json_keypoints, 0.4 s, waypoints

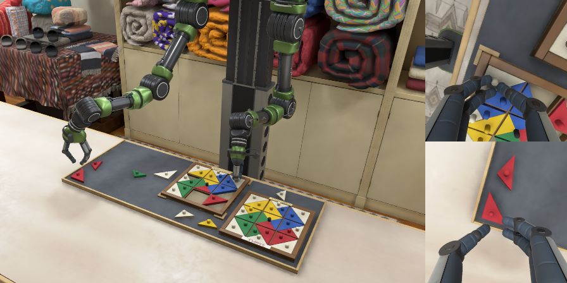R 701 -390 999, 1 0 -100, -42 91 0, 20, tips 0 -19 145, 12 18 146, -12 18 146. L 417 190 944, -4 0 -100, 95 32 -4, 3, tips 0 9 145, 12 -15 147, -12 -6 145. Base. Camera 1616 678 1809, -79 -40 -48, -46 89 3
{"right": {"points": [699.8, -390.0, 1119.3, 708.9, -408.2, 999.4, 692.3, -372.2, 999.2], "thumb": [0.0, -18.8, 145.4], "index": [11.5, 18.3, 146.4], "middle": [-11.5, 17.5, 146.2]}, "left": {"points": [421.1, 189.8, 1064.2, 427.3, 193.9, 943.9, 405.7, 186.7, 944.7], "thumb": [0.0, 9.3, 144.5], "index": [11.5, -15.0, 146.9], "middle": [-11.5, -6.2, 145.5]}, "base": [0.0, 0.0, 0.000]}

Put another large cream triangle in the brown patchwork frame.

{"right": {"points": [699.8, -390.0, 1119.2, 708.8, -408.3, 999.3, 692.2, -372.3, 999.1], "index": [11.5, 18.4, 146.3], "middle": [-11.5, 17.6, 146.2]}, "left": {"points": [436.3, 190.3, 1085.8, 451.0, 199.8, 965.3, 413.7, 181.8, 966.4], "thumb": [0.0, 20.1, 145.7], "index": [11.5, -21.2, 146.9], "middle": [-11.5, -16.2, 146.4]}, "base": [0.2, 0.0, 0.000]}
